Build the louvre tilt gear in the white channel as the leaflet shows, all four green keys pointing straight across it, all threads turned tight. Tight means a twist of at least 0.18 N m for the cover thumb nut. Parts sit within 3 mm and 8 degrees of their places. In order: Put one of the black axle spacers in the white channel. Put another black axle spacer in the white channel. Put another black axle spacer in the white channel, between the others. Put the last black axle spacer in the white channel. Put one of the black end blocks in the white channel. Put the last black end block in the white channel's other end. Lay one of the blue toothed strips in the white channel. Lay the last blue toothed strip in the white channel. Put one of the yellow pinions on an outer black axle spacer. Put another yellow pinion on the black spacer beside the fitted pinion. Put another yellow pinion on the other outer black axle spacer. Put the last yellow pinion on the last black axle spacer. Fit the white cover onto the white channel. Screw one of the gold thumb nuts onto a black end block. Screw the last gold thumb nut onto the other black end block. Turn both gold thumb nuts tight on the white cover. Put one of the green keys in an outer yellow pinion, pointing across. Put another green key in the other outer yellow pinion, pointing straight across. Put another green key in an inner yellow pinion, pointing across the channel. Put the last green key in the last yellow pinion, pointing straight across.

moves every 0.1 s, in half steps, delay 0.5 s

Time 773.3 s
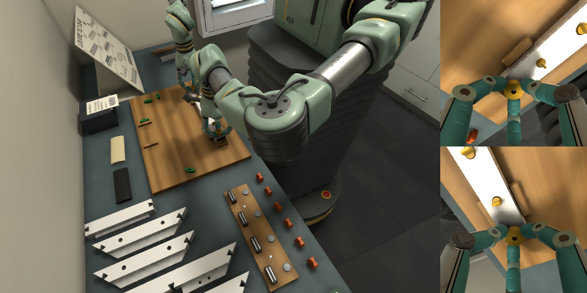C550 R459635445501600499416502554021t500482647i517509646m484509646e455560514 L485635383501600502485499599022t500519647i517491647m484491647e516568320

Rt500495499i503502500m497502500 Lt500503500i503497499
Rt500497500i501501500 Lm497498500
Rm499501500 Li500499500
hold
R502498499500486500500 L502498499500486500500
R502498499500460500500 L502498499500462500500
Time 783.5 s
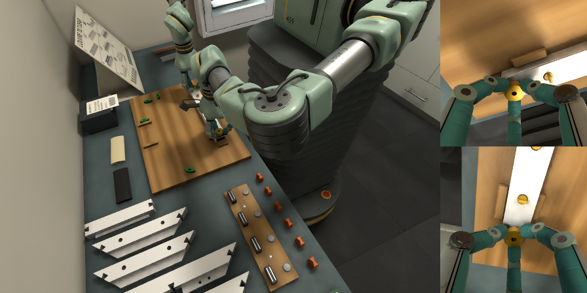C550 R459636445502600500400501491019t500483647i515508647m485510646e455562514 L485636383501600502447498585019t500518646i515493646m484492646e516566320

L504498500500562500500i487507493m518506491e503520501
L504498500500560500500
L506498500500540500500
Li488511493m519503491
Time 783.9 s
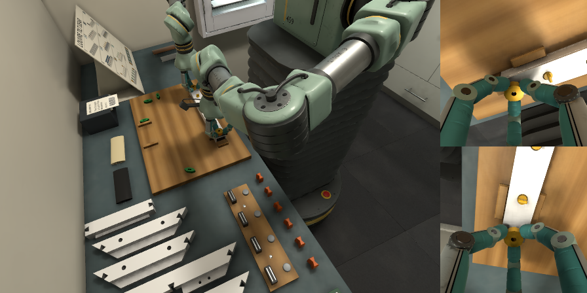C550 R459636445502600500400502491019t500483647i515509646m485509646e455562514 L485636383501600502449498586019t500517646i515495645m483492646e516566320

Li486513492
Lm517501492
hold
R503498501500508500500
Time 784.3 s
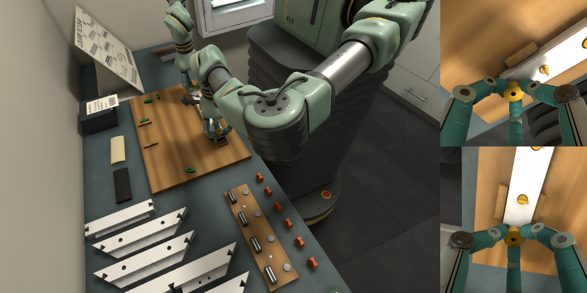C550 R459636445502600500400501491019t500483647i515509647m485509646e455562514 L485636384501600502470498595019t500517646i515492646m483493646e516567320

R503498501500544500500
R503498501500578500500 Li486514491m517500493
R503496501501574502500
R503496501501548502500
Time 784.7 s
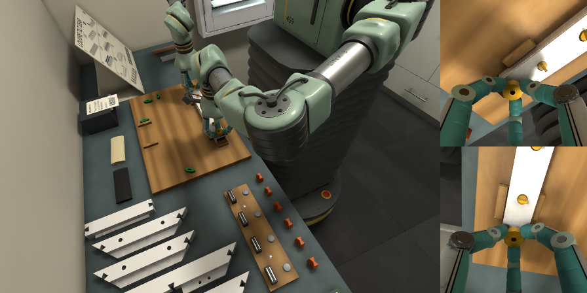C550 R459636445501600500400501491019t500483647i515509647m485509646e455562514 L485636384501600502477498597019t500517646i516491647m484494645e516568320

R503496501500522500500 Lm518499493
Rt500513494i480496490m514486490
hold
hold
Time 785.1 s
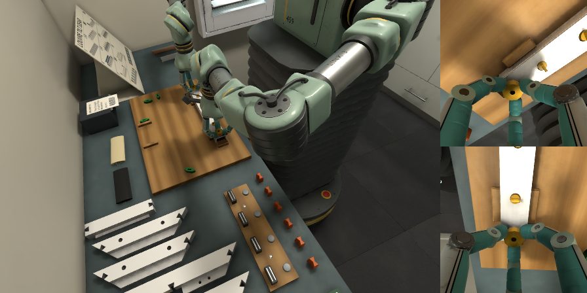C550 R459636445502600499401502515019t500483647i515509647m485509646e455562514 L485636384501600502477498597019t500517646i516491647m484494646e516568320

R502498499500544500500 Lm518498492
R502498499500580500500
R502496499501578502500i479497490
R503496501500552500500
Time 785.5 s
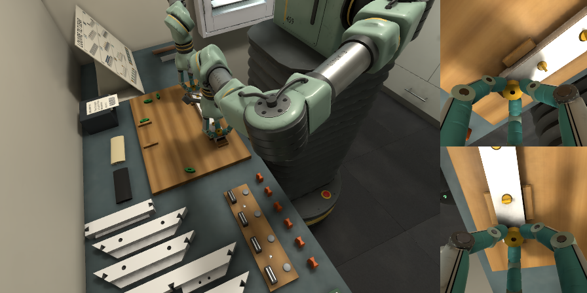C550 R459636445501600499404502529019t500483647i515508647m485510646e455561514 L485636384501600502477498597019t500517646i517491647m485494646e516568320

Ri478499490m513484490
hold
hold
Ri485492492m511483491
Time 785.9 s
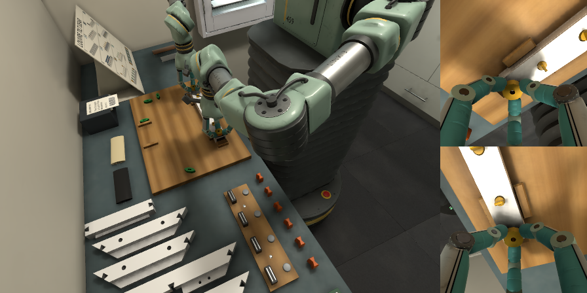C550 R459636445501600499414502551019t500483647i516507647m485510646e455560514 L485636384501600502477498597019t500517646i517491647m485493646e516568320

R504496499503500501500t500510495i489493494m510490493
Rt500504499i496498498m503495498 Li486515490m517498493
Rt500499500i500501500m499500500
Rt500498500i501501500m498501500
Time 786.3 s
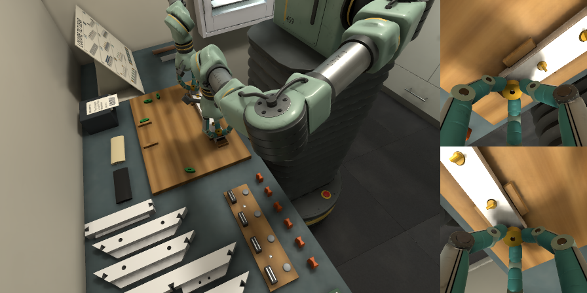C550 R459636445501600498422502563019t500482647i511513646m487511646e455559514 L485636383501600502477499597019t500516646i517491647m485493646e516568320

Rt500497500i502502500m497501500
R502498499t500496500i503502500m496502500
Rt500495500i508501500m494502501
Ri507499500m495500500
Rt500498499m497499500
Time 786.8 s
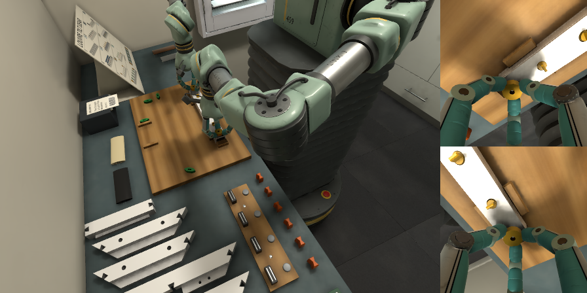C550 R459636445501600499422501563021t500481647i512513646m486511646e455559513 L485636383501600502477499597019t500516646i517491647m485492646e516568320

hold
R502496499500496500500i501499500
R502496499500474500500i501499500m499500500
R502496499500444500500e502518499
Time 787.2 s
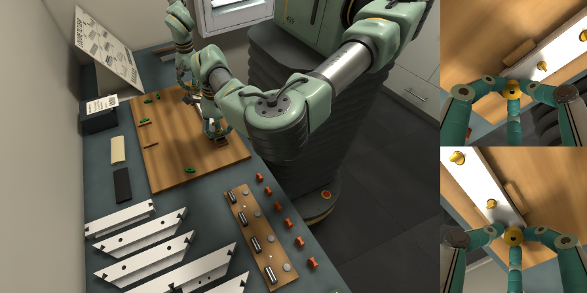C550 R459636445501600499422501563029t500477647i516515646m482513646e454559513 L485636383501600502477499597019t500516646i517491646m486492646e516568320

R504498499500408500500
R504498499500382500500
R504498499500366500500
R502496499500358500500
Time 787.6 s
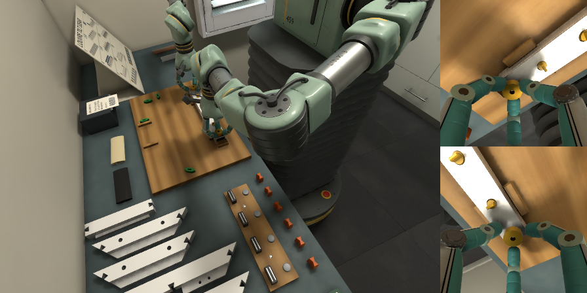C550 R459636445501600499422501562034t500475646i521513646m479512646e454559513 L485636383501600502477499597019t500516646i517491646m486492646e516568320

R502496499500354500500 Li485514490m516499494
R502496499500352500500
R504498499502352499500
R504498499502352499500
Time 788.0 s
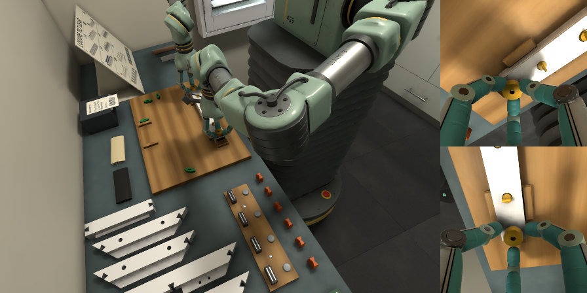C550 R459636445501600500402501518034t500475646i521513646m478513646e455562514 L485636383501600502477499597019t500516646i517491646m486492646e516568320

R504498499500354500500
R502496499500356500500
R502496499500372500500e503524503
R503498501500392500500
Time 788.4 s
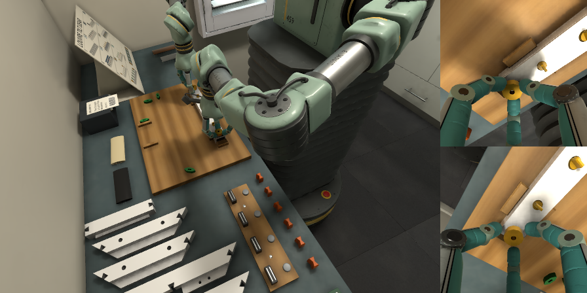C550 R459636445501600500418501442034t500475646i521513646m478513646e455564514 L485636383501600502477499597019t500516646i517491646m485492646e516568320

R504498499500428500500
hold
hold
hold
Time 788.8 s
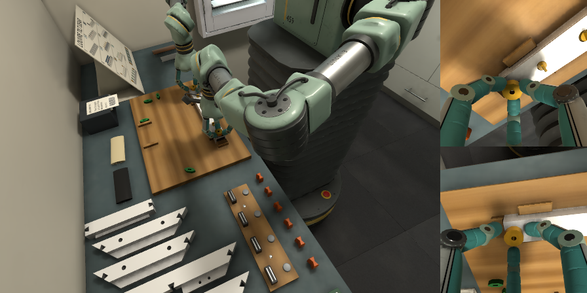C550 R459636445501600501484501401034t500475646i521513646m478513646e455567514 L485636383501600502477499597019t500516646i517491646m485492646e516568320

hold
Lt501489495i484514490m515499494
Rt500504500i497498500m503498500
Ri496498500
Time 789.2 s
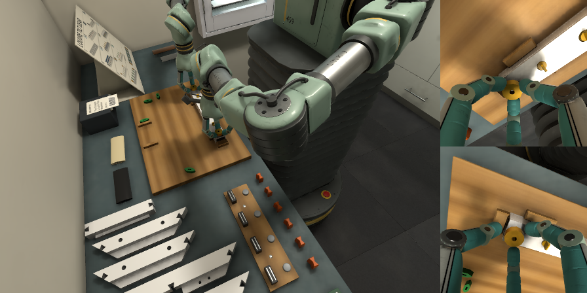C550 R459636445500600501523501403034t500475646i521513646m478513646e456569514 L485636383501600502477499597019t500516646i517491646m485492646e516568320

Rt500504500i496498500m503498500
Rt500504500i496497500m504498500
Rt500504500i496497500
Rt500504500i498499500m504498500
Rt500499500i500500499m504498500
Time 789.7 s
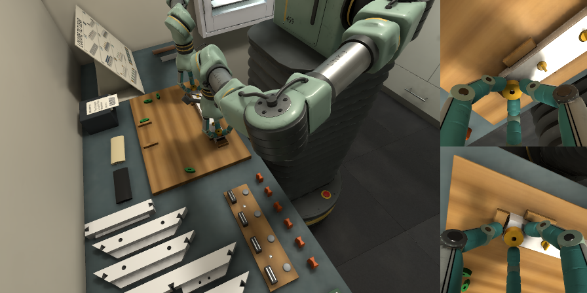C550 R459636445500600501524501403031t500476646i520512647m479512646e456569514 L485636383501600502477499597019t500516646i517491646m485492646e516568320

Rt500503499i495497498m503498499
Rt500507497i489493495m508495496
Rt500510496i486492494m510494494
R503496501501506502500m510494494
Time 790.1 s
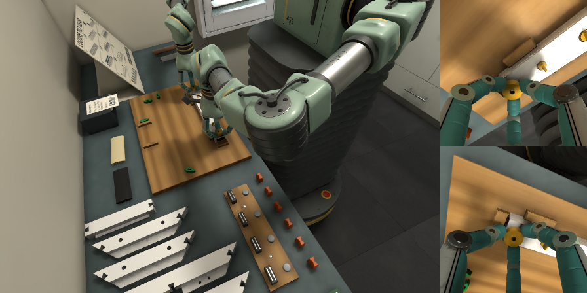C550 R459636445500600501524501403024t500481646i517510647m483510646e456569514 L485636383501600502477499597019t500516646i517491646m485492646e516568320

R503496501501534502500i488493494
R500496500500562500500
R502496499500560500500i487492493m511493494
R502496499500540500500t500510495i485492492m511490493 Lt501489495m514499495
Rt500511495i482493491m511488493
Rt500512494i481494490m511486492
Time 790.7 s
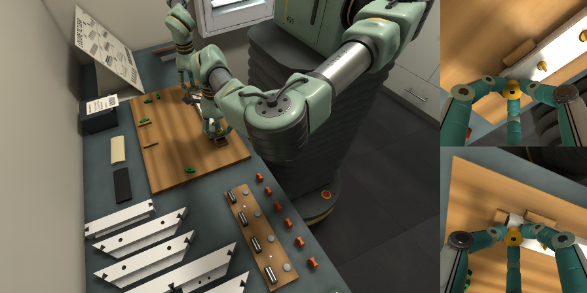C550 R459636445500600502522502403020t500482646i516509647m485509646e456569514 L485636383501600502477499597019t500516646i517491646m485492646e516568320

hold
Rm510486492
R503496501500508500500i481495491m510485492
R503496501500542500500
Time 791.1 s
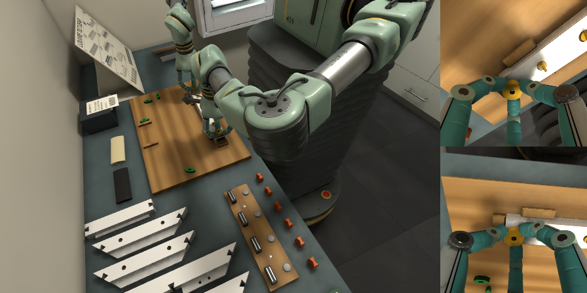C550 R459636445500600502494502400020t500483646i517507647m487512646e456568514 L485636383501600502477499597019t500516646i517491646m485492646e516568320

R503496501500574500500
R502496499500572500500i480496491m509484492
Ri479498491m509484492
hold
R501496497501508502500
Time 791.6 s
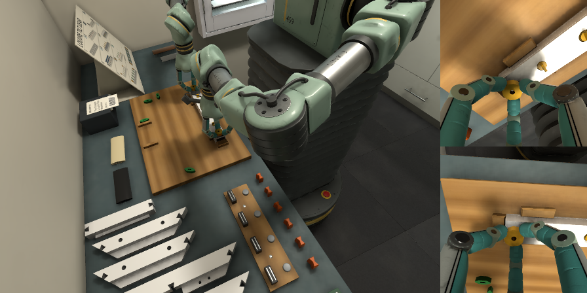C550 R459636445500600502493502400020t500483646i517507646m487512646e456568513 L485636383501600502477499597019t500516646i517491646m485492646e516568320

R502496499i479501491m513487492
hold
hold
Rt500508496i486497493m510491494
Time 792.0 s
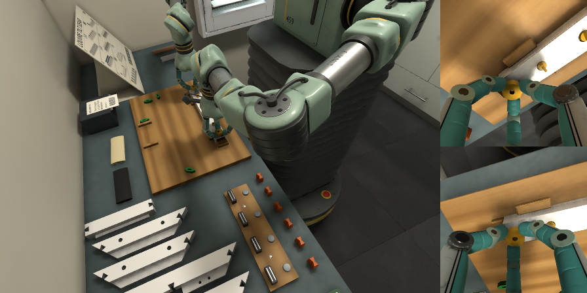C550 R459636445501600501461502408019t500483646i517505646m485509646e455566514 L485636383501600502477499597019t500516646i517491646m485492646e516568320

Rt500503499i495500498m504496498
Rt500499500i501500500m499500500
Rt500498500i502501500m498501500
Rt500497500i502502500m497501500
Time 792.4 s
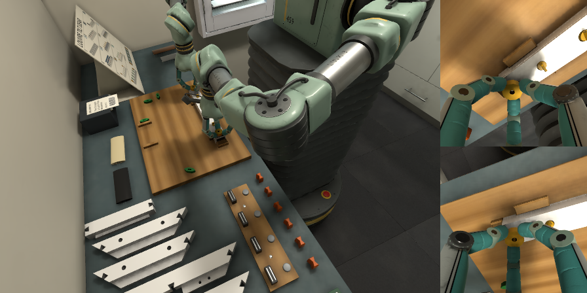C550 R459636445501600502458502409019t500484645i516505646m484509646e455566513 L485636383501600502477499597019t500516646i517491646m485492646e516568320

Rt500496500i503503500m496502500
Rt500491500i508507500m493504500
Ri506507500
hold
Ri501503500
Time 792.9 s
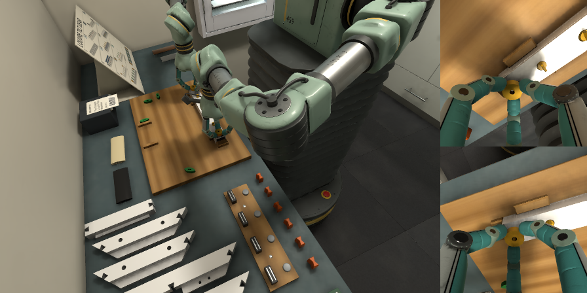C550 R459636445501600502458502409023t500481646i519506647m483510646e455566513 L485636383501600502477499597019t500516646i517491646m485492646e516568320

hold
R502488499t500499501
R502478499
R502464499
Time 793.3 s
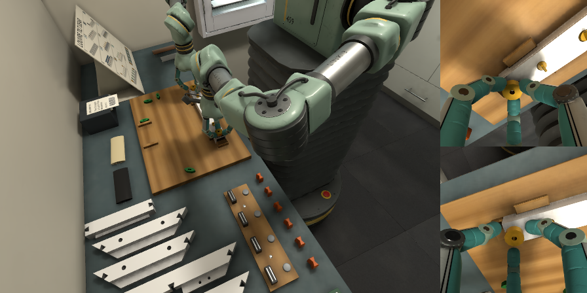C550 R459636445501600502457502410037t500474646i524511646m477513646e455566513 L485636383501600502477499597019t500516646i517491646m485492646e516568320

R504458499
R504460499498500501500
R504468500
R503480501496500501500
hold
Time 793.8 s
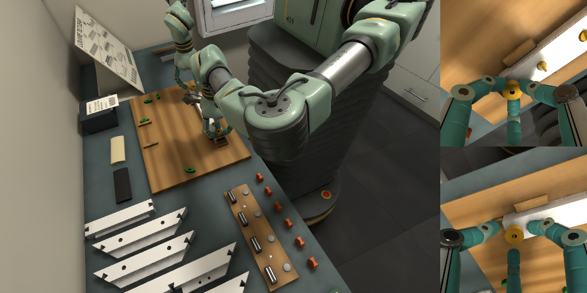C550 R459634445501600502457502410042t500471647i525514647m475514646e455565513 L485636383501600502477499597019t500516646i517491646m485492646e516568320

R504494499
hold
hold
hold
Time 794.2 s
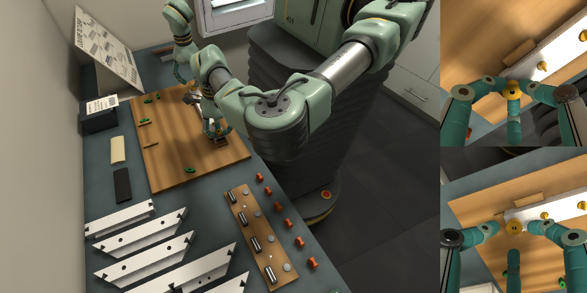C550 R459628445500600501457501410042t500471647i525514647m475514646e455561514 L485636383501600502477499597019t500516646i517491646m485492646e516568320

R502496499
hold
hold
R501496497
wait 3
Rm500500501
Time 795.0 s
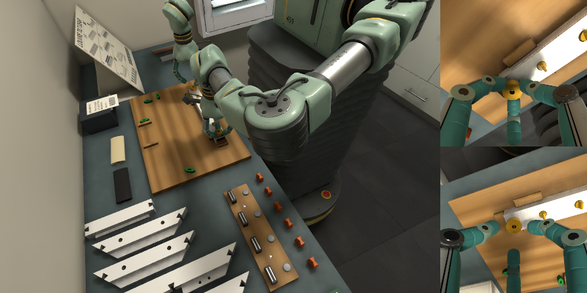C550 R459628445500600500457500409042t500471647i525514647m475514646e455561515 L485636383501600502477499597019t500516646i517491646m485492646e516568320

Rt500505501i498500502m502499502
Rt500527500i496501506m505497506
Rt500547493i490499508m503498508
Rt500551485i488497506m504497507
Rt500536484i490497503m507495503
Rm506496501
Rm505497500
Rt500499501i496497496m505497497
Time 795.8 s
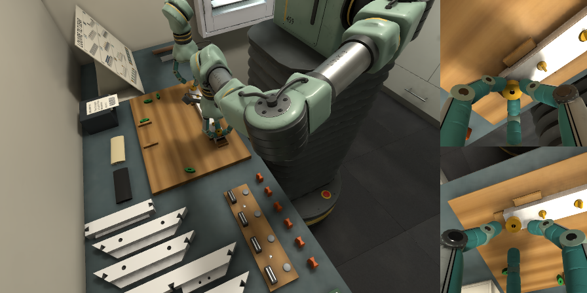C550 R459627445500600500457500410040t500474648i525514648m476514648e455561515 L485636383501600502477499597019t500516646i517491646m485492646e516568320

Rt500491506i496495485m507496485
Rt500480511i501496466m504498467
Rt500472514i505499459m499501459
Rt500481508i508503469m492505471
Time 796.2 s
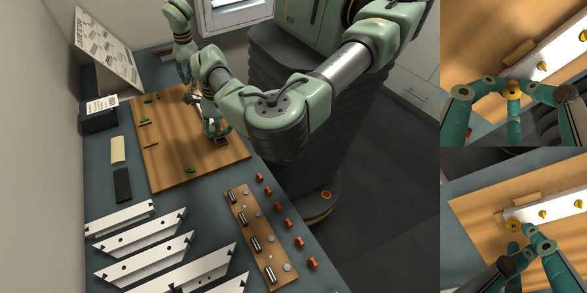C550 R459628445500600500457500410031t500529633i515513656m481510656e455561515 L485636383501600502477499597019t500516646i517491646m485492646e516568320

Rt500484508i504504481
Rt500492503i504503496m498503492
Rt500495501i502501498m498502495
Lt501492497i488511493m511500496
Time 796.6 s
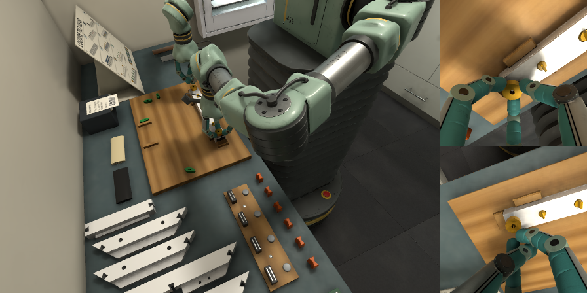C550 R459628445500600500457500410011t500522638i507506640m492504641e455561515 L485636383501600502477499597019t500516646i517491646m485492646e516568320

Ri500500498 Lt500497499i496504498m504500499
Lt500501500i501500500m499500500
Lt500502500i502499500m498498500
L502498499t500503500i503499500m497497500
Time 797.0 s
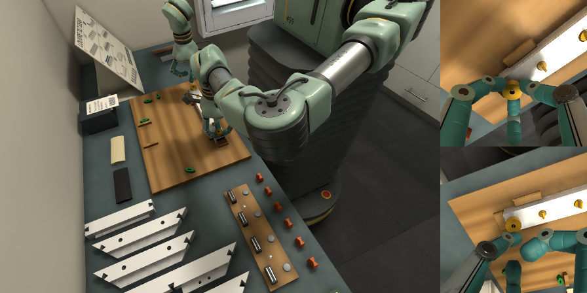C550 R459628445500600500457500410010t500504646i516509610m485509612e455561515 L485636383501600502477499597019t500516646i517491646m485492646e516568320

Lt500504500i503498500m497497500
Lt500509500i507496500m492495500
Lt500508500i505497500
Lt500506500
Li501499500
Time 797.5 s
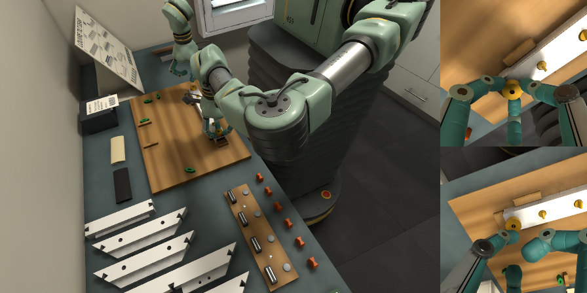C550 R459627445500600500457500410010t500500647i516509608m484510608e455561515 L485636383501600502477499597023t500518646i519490647m484492647e516568320

R501496497 L502494499
R490492491500506500500 L502482499
R477488479500514500500 L504462499500498500500
R456488463500524500500 L509438495500484500500
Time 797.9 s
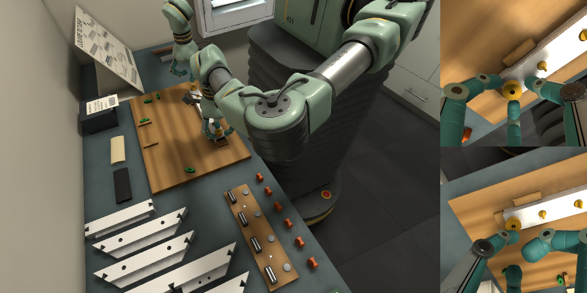C550 R459628445500600500457500410010t500500647i516509608m484510608e455561515 L485636383501600502477498597037t500526647i524487647m477487646e516568320

R436490445501534502500 L515422488500464500500
R415494428501546502500e475500424 L528418477500432500500
R396498413501554502500e473502401 L537426467498404501500
R384504403500562500500e475508390 L546440459498380501500
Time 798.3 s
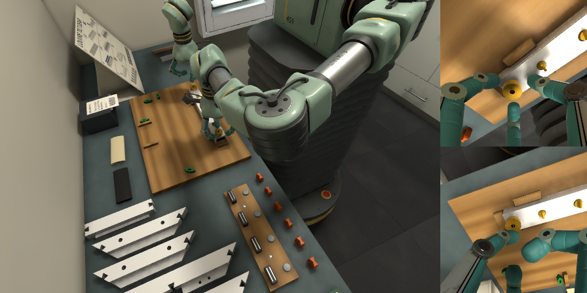C550 R459627444500600500457500410010t500500647i516509608m484510608e455561514 L485635383501600502477498597041t500528647i525486647m475486647e516567320

R378510399500564500500 L549452456498368501500
R385516405500562500500 L551462455500362500500
R394520414499556503500 L551470455499360498500
R412524426499548503500 L551478455499360498500
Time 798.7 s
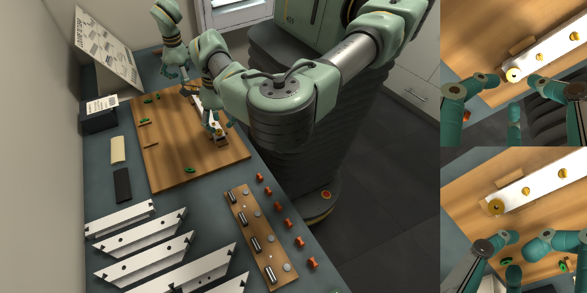C550 R450626437500600500443500418010t500500647i516509608m484510608e452559507 L487625382501600502462498592041t500529647i525486647m475486647e517558318

R429526442499538503500 L549484456499364498500
R450528459499528503500 L546490459499374498500
R469526473499518503500 L541494463499386498500
R484520487 L536498471499402498500
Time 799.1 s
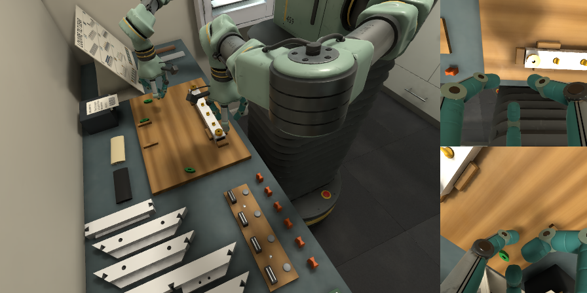C550 R433627423501600501421501438010t500500647i516509608m484510608e449560489 L493617376499600501417499556041t500529647i525486647m475486647e524544312

L529500476499418498500
L523504483499438498500
L518506487500454500500
hold
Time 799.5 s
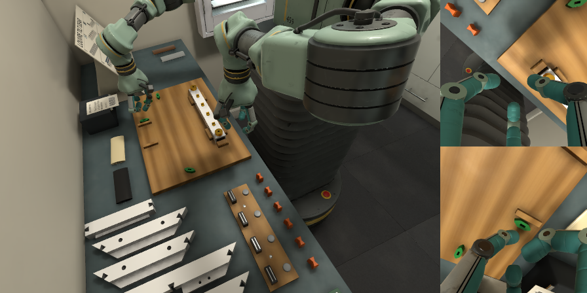C550 R418632411501600500407501462010t500500647i516509608m484510608e449563474 L502614368499600501403499476041t500529647i525486647m475486647e532536307

L507502497500486500500
hold
hold
hold
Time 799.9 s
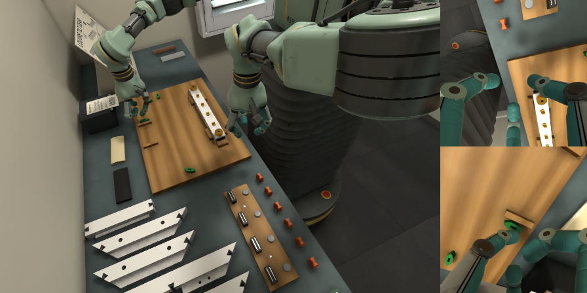C550 R416635409500600500406500466010t500500647i516509608m484510608e449565471 L507614363500600500426500433041t500529647i525486647m475486647e538532305

hold
hold
L501498502
hold
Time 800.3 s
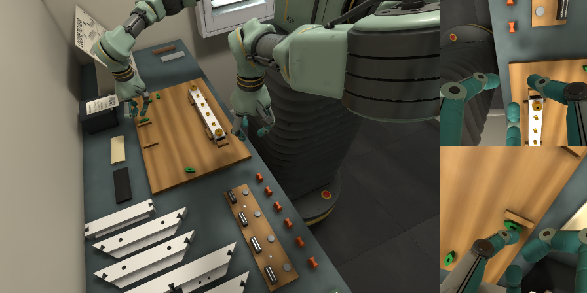C550 R416635409500600500406500466010t500500647i516509608m484510608e449565471 L508615362500600500434500425041t500529647i525486647m475486647e539532304

L499498503
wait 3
R501506504
R501514504500502500500
R501522504
R503524503
R503522501
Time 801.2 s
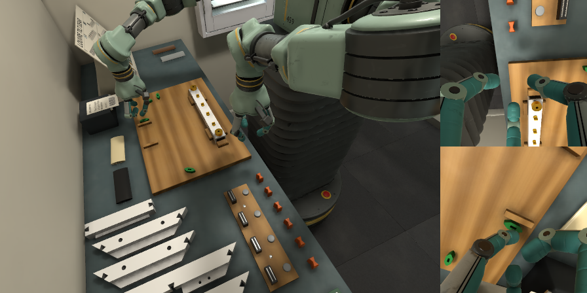C550 R415635409500600500406500466010t500500647i516509608m484510608e449565471 L507615362500600500435500424041t500529647i525486647m475486647e539532304

R503516501
R503510501
R503506501
hold
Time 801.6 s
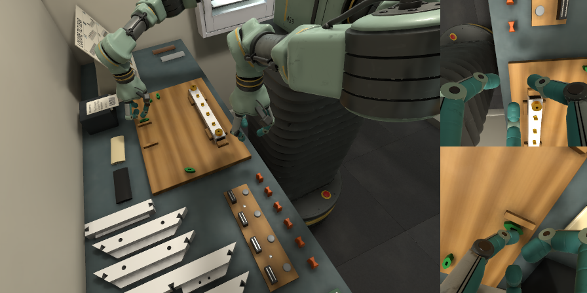C550 R415637409500600500406500467010t500500647i516509608m484510608e449566471 L507615362500600500435500424041t500529647i525486647m475486647e539532304

hold
hold
R501500504t500499501
R499500509
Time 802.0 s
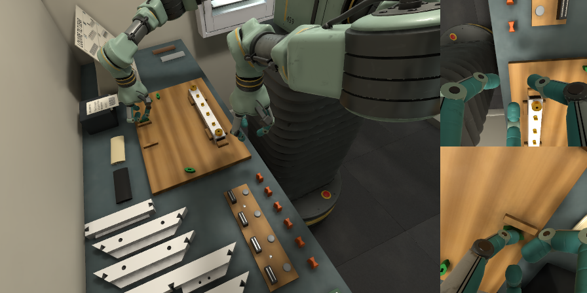C550 R415640409500600500406500467009t500500646i516509608m484510608e450568470 L507615362500600500434500424041t500529647i525486647m475486647e539532304

R497500514
R493500522
R492500524
R491500527t500497502
hold
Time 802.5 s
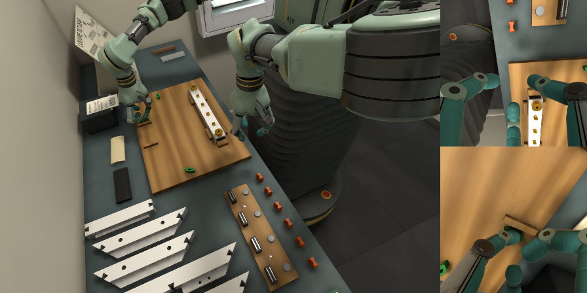C550 R416641409500600500406500467010t500501646i516509608m484510608e450568470 L508615362500600500434500424041t500529647i525486647m475486647e539532304

hold
R500496506
R501490504t500497502 L503498501
R501478504
